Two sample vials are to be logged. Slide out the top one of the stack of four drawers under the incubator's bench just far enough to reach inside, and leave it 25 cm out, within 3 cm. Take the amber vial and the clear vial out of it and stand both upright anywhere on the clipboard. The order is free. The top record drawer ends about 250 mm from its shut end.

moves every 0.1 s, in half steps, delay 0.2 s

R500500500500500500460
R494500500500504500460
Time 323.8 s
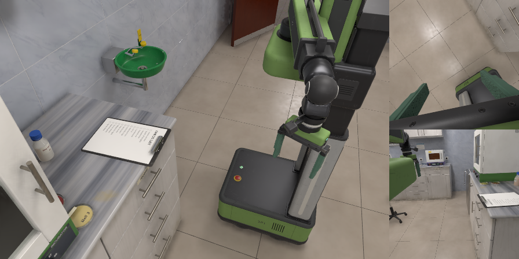C542 R576667399494600495426499567110e584600426

R487500500499508503460
R471498501499518504460
R456498502498528507460
R442498502499538509464
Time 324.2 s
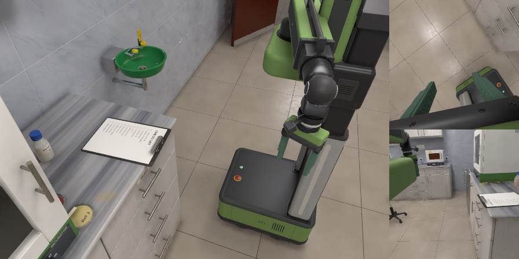C542 R574667399493600495428499569071e584600426

R435496502497544511500
R431496502497546511500
R432496504497546511500
R432496506497546511500
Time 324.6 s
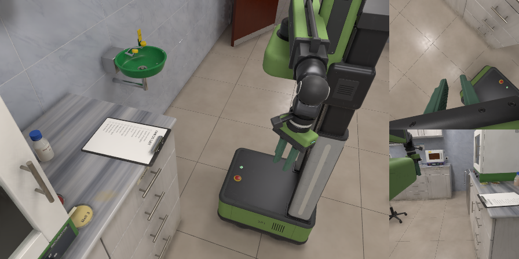C542 R565666399487599496445496583027e580600426

R433494507496544512500
R433494507494544513500
R433492507494544513500
R434492509494544513500
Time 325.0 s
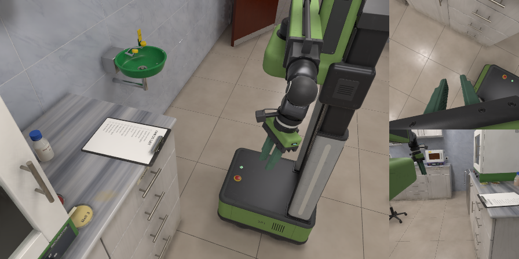C542 R553665400480598498470495595027e574600425

R434492509494544513500
R434492511494544513500
R434490511494544513500
R433490514492544515500
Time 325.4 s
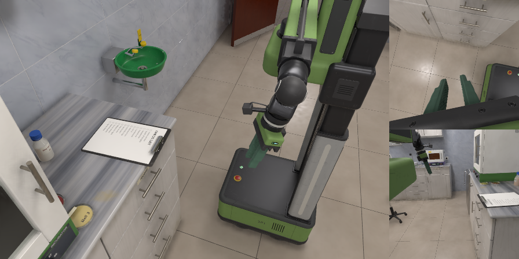C542 R542664401473596501496498600027e568600425

R433490514492544515500
R432490516490544516500
R434488518490542514500
R436488517490542514500
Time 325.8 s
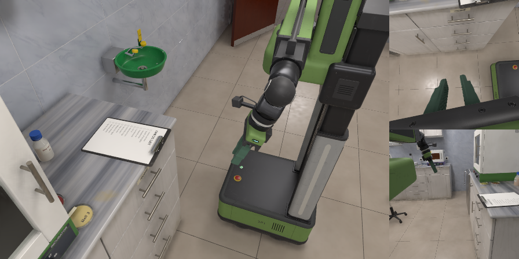C542 R530663404466594505522503597027e563600424

R437486519490542516500
R437488519490542516500
R437488519489542516500
R435486521489540516500
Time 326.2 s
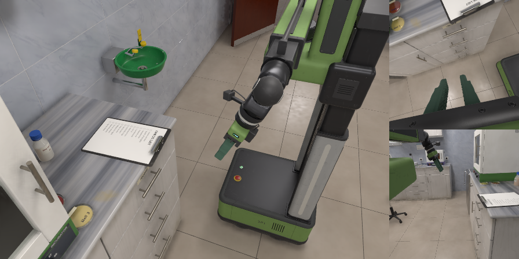C542 R519661407460591508546512588027e556600424

R435486521489540516500
R436484523487540517500
R437484525487542517500
R435482526485542520500
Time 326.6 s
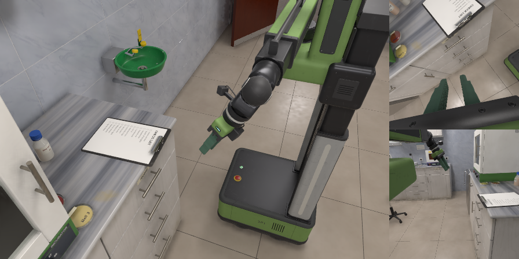C542 R508659410454588513564523573027e551600424

R437482525485542520500
R437482527485540520500
R440482528485540520500
R440482528485538520500
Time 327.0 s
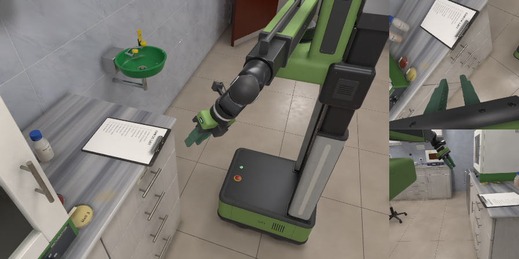C542 R497656415449584518577536553027e544600425

R440482528485538520500
R440480530484538520500
R440480530484538520500
R441478532484538522500
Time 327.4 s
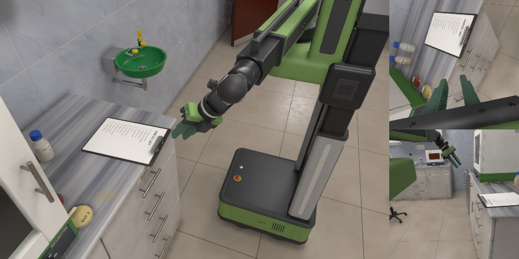C542 R487653419444580523582549530027e538600426

R443478531484536522500
R444478533482536523500
R442478536482536523500
R444478535482536523500
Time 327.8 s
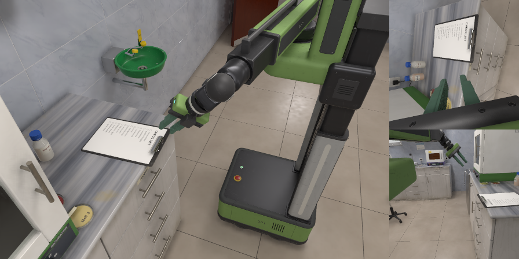C542 R477650425440575528579561507027e532600427

R446478535482534523500
R455480530485528520500
R465484522490520516500
R479490513495512510500
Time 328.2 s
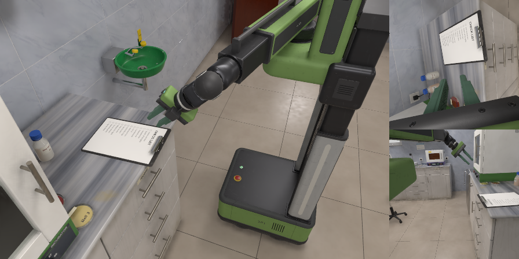C542 R467647431437570533569570484027e525600429

R490494508497506505500
hold
hold
hold
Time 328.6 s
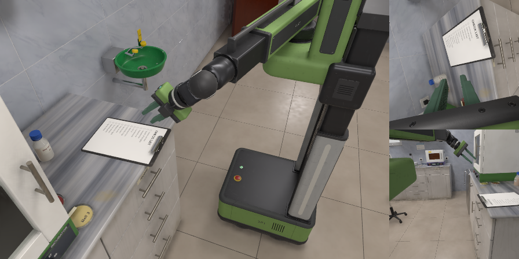C542 R464645433435567536563574476027e522600429

hold
R500502500
R500508500e499506498
R500516500e499516498
R500526500e499526498
R500534500e499534498
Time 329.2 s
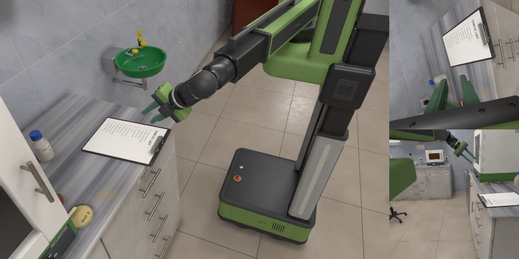C542 R464646433435567536563574476027e522600429

R500542500e499542498
R500550500e497548499
R500558500e496552499
R500566500e494556502
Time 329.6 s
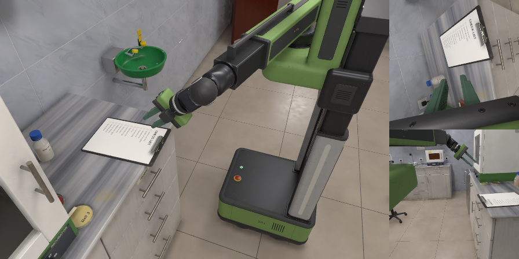C542 R464652433435567536563574476027e522605429

R498570501e492556503
R498568501e494556502
R500564500e496556499
R500564500e498556501
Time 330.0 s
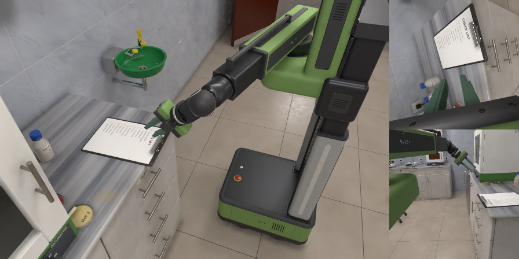C542 R464662433436568535564573476027e522615430

R500562500e499556498
R500562500e499556498
R500564500e497556499
R500562500e499556498
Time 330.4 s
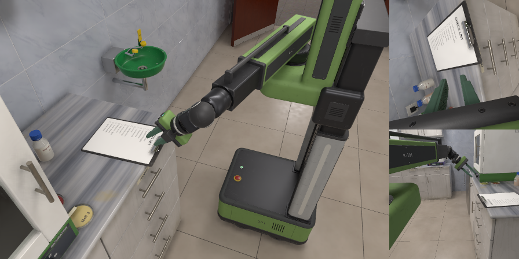C542 R464672433436569535565572476027e522625430

R500562500e499556498
R500562500e499556498
R500562500e497556499
R500564500e498556501
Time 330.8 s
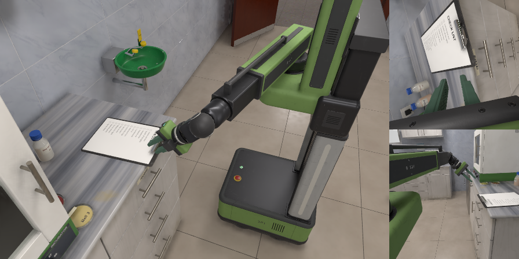C542 R464682433436569535565572476027e522635430

R500564500e498556501
R500564500e498556501
R500564500e498556501
R500564500e498556501
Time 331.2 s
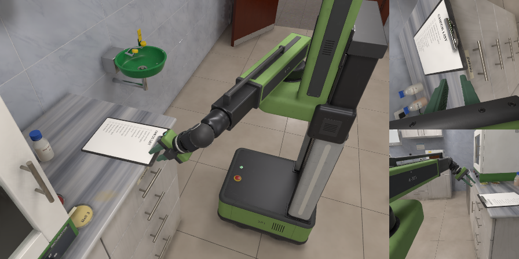C542 R464692433436569535565572476027e522645430

R500564500e498556501
R500562500e498556501
R500560500e499556498
R500562500e498556501
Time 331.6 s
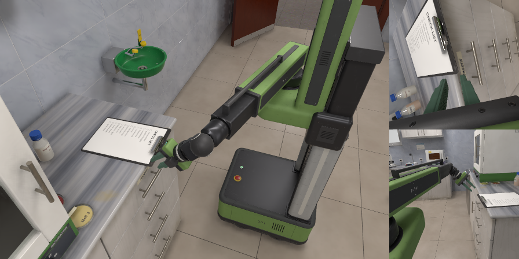C542 R464702433437569535565572475027e522655430

R500564500e498556501
R500564500e498556501
R500562500e498556501
R500562500e498556501
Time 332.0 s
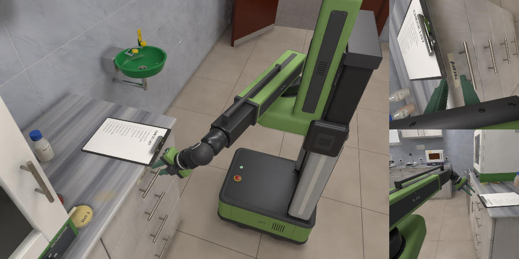C542 R464712433436569535565572476027e522665430

R500560500e500556500
R500562500e498556501
R500560500e500556500
R500556500e499556498
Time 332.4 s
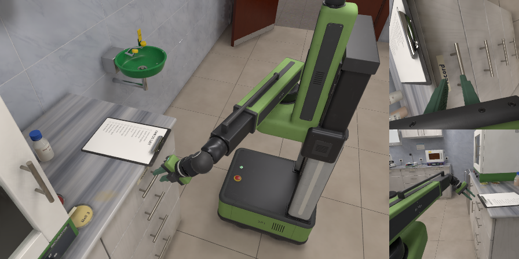C542 R464722433436569535565572476027e522675430

R500550500e503556497
R500540500e501544497
R500530500e499532498
R498516501e498518501
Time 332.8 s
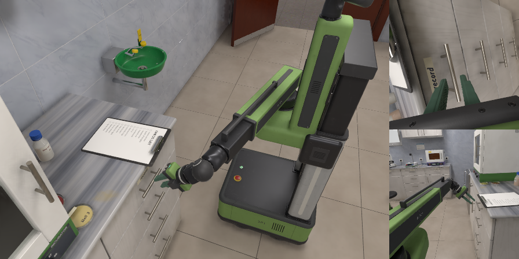C542 R464731433435568536564573476027e522685429

R498508501
hold
hold
hold
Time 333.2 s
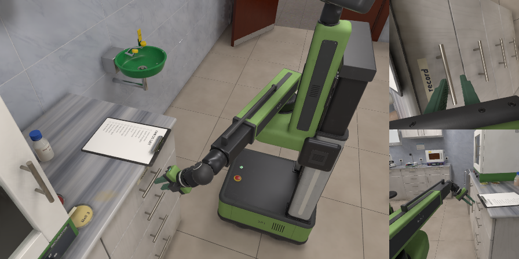C542 R464734433435567536563574476027e522689429

R494502506499500498500
R483506512499500496500
R469512521497500492500
R458518526494500489500
R458524526493500485500
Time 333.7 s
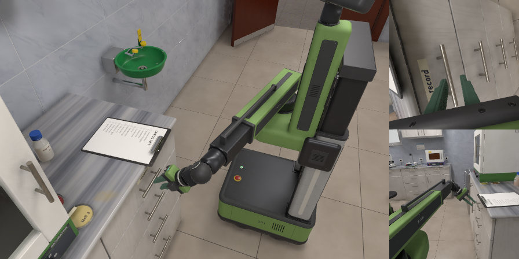C542 R462735434436568535564573476027e521689430

R463528523492500484500
R474524517495500485500
R482518510496500489500
R489510506
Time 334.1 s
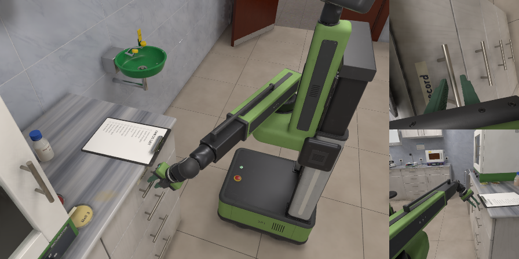C542 R455739439442574533570566474027e512689435

R496506501499500496500
hold
R500500500500500500473
hold
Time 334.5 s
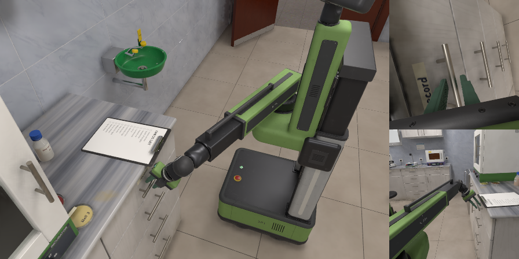C542 R454741440445577532573563473027e508689436

hold
hold
hold
hold
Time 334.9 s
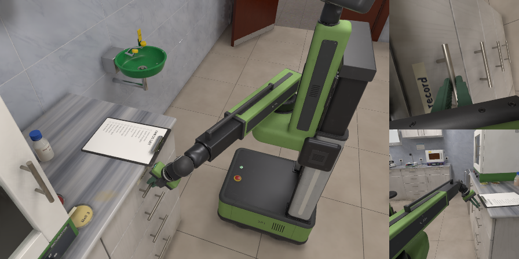C542 R454741440445577532573563473012e508689436

R511500496
R527500491
R554500480
R581500471
R598500465
R605500461
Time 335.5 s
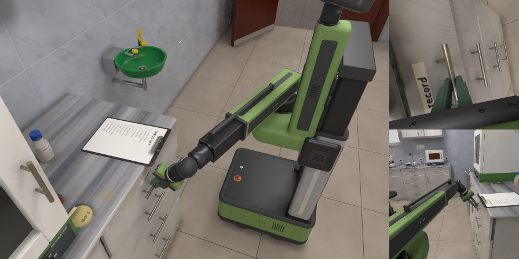C542 R459741438445577532572563473012e511689436

R607500460
R609500460
R609500460
R608500462
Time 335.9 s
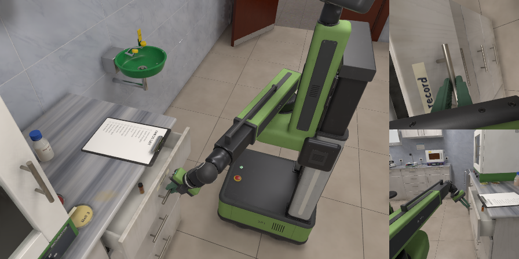C542 R476741431445577532572563473012e526689431

R604500464
R604500464
R602500464
R598500465
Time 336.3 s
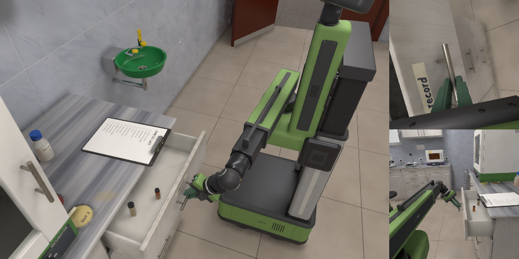C542 R494741424445577532572563473012e541689426

R579500472
R555500482
R528500491
hold
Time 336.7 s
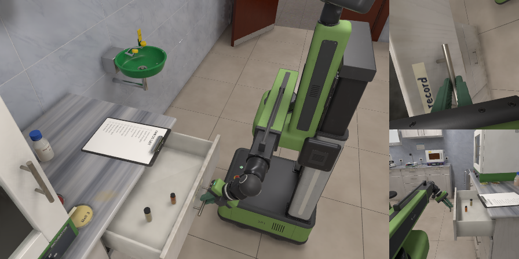C542 R510741419445577532572563473012e555689421

hold
hold
R503500501500500500512
hold
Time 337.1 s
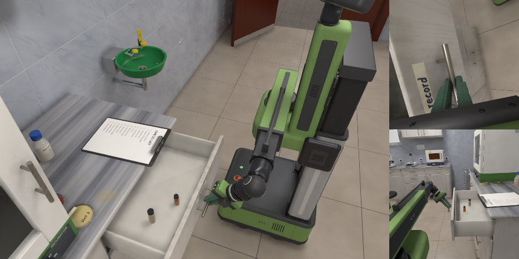C542 R512741418445577532573563473012e558689420

R500500500
hold
R499500498
R507490496502500506500
R516480491504500511500
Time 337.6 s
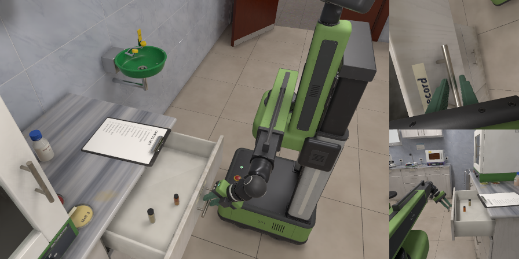C542 R512741418445577532573563473024e558689420

R522472489506500517500
R522470489506500519530
R514478491
R509488495
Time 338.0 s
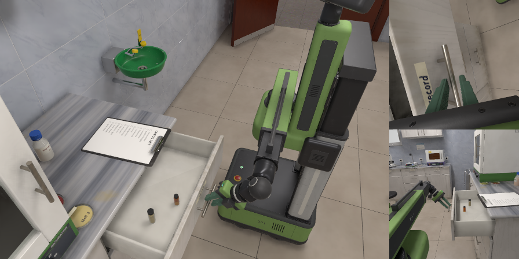C542 R515738416441573533569567474024e563689418

hold
R500498500
hold
hold
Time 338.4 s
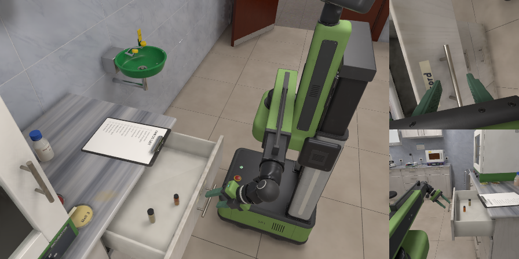C542 R517736415437569535565572475054e566689416

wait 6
R500496500
R500488500e500488500
R500474500e500474500
R500458500e500460500
R500444500e502450499
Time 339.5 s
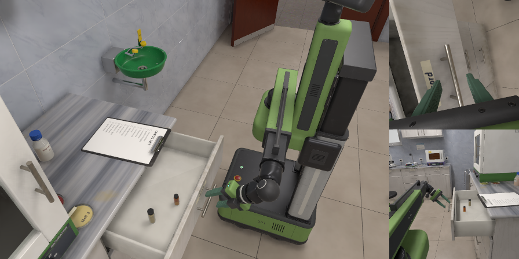C542 R517735415437569535565572475054e566689416

R500432500e505444496
R498428501e507444496
R498432501e504444499
R500434500499500498500e504444499
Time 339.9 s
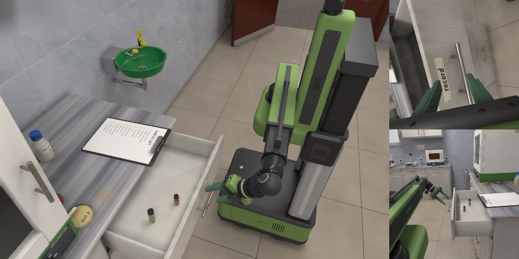C542 R517725415436569535564572476054e567681416

R501438502e502444499
R500436500e502444499
R500436500e502444499
R500438500e502444499
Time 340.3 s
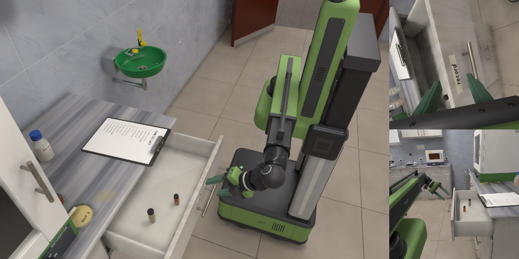C542 R517715415436568536564573476054e567671415

R500438500e500444500
R498440501e500444500
R498440501e498444501
R500446500e497444503
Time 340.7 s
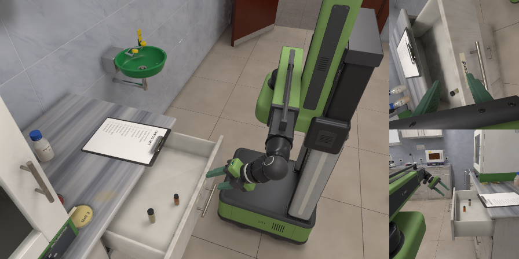C542 R517705415436568536564573476054e567661415

R500458500e497452503
R500474500e497468503
hold
hold
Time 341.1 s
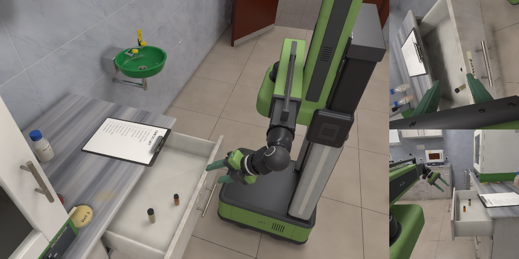C542 R517696415436569535565572475054e567651416

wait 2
R494504502501498496500
R485518507498498488500
R470536512496496476500
R457554516490494463500
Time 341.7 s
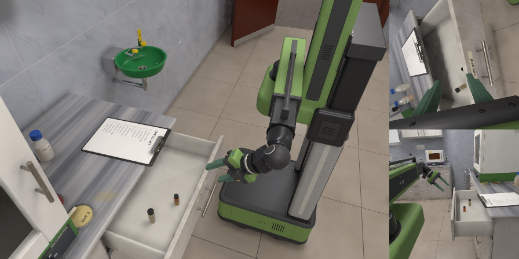C542 R516696415437569535565572476054e566649416

R445566518485490454500
R437572519476488447500
R432568518467486446500
R427558516458486449500
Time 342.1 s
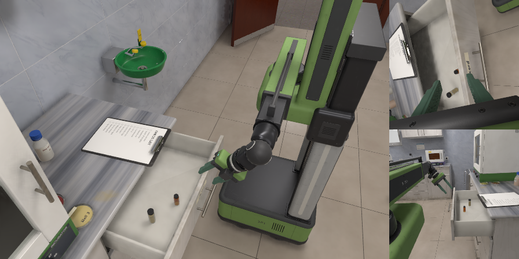C542 R510704418449581530578558475054e554649421

R423540511451486455500
R423522509446488463500
R422506507446490471500
R425492508449494481500
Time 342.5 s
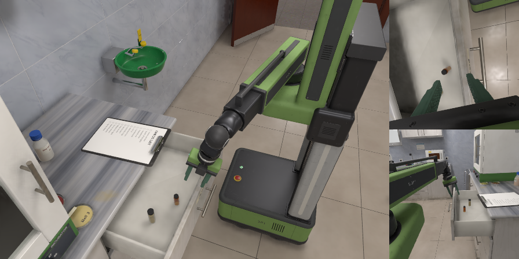C542 R498714420476597507593525473054e529649436

R433484507458498487500
R447482507466500494500
R466486505478500497500
hold
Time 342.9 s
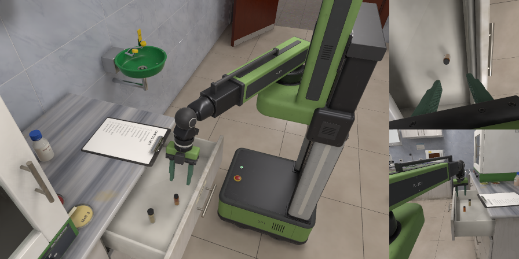C542 R485714422490597477596504474054e510649454

R494498502
hold
hold
hold
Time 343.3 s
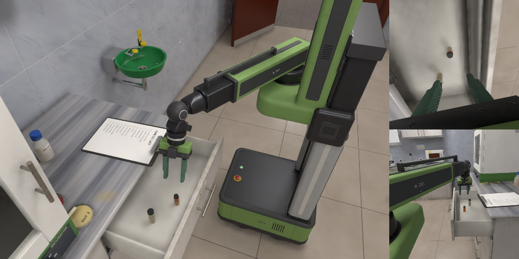C542 R481712422492594468596500473054e506649460

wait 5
R500508500e502508499
R500520500e502520499
R500538500e501536497
R500552500e501548496
R500566500e499556492
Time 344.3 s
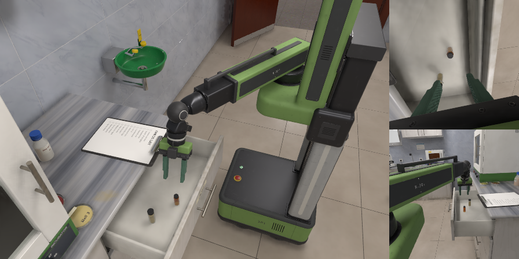C542 R481714423491594468596500473054e506650460

R500570500e497556491
R500570500e497556492
R500566500498500501500e499556496
R500568500e499556498
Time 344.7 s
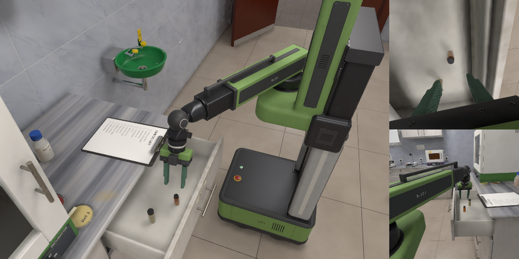C542 R481723422491595469596500473054e506659459

R500568500e499556498
R500568500e499556498
R500566500e500556500
R500566500e500556500
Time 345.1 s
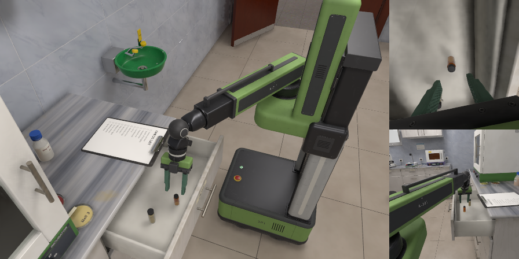C542 R481733422492595470596500473054e506669459

R500566500e500556500
R500560500e501556504
R500548500e503550508
R500530500e503532508
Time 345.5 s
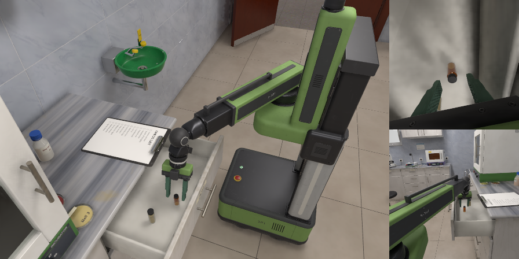C542 R481743422492595470596500473054e506679459

hold
hold
hold
R499500504
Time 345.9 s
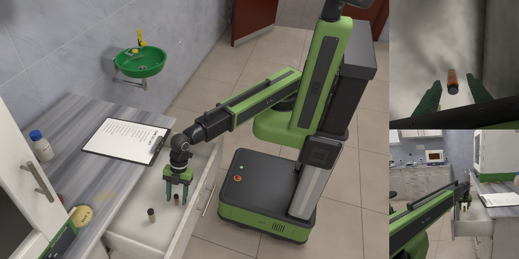C542 R481749422491594468596500473054e506686459

R499500509500500500460
hold
hold
hold
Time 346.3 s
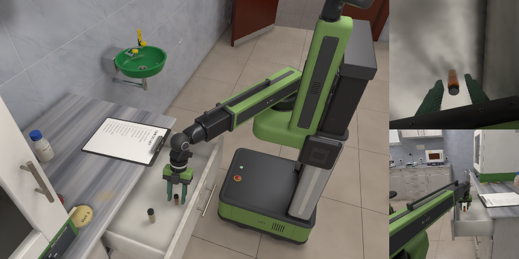C542 R481749423491594468596500473039e506686460

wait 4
R500498500
R500490500e500490500
R500478500e500478500
R500464500e500464500
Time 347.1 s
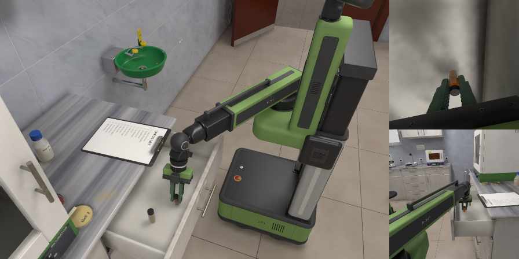C542 R481749423491594468596500473021e506686460

R500450500e501454502
R500438500e502446506
R500430500e503444509
R500430500e503444508
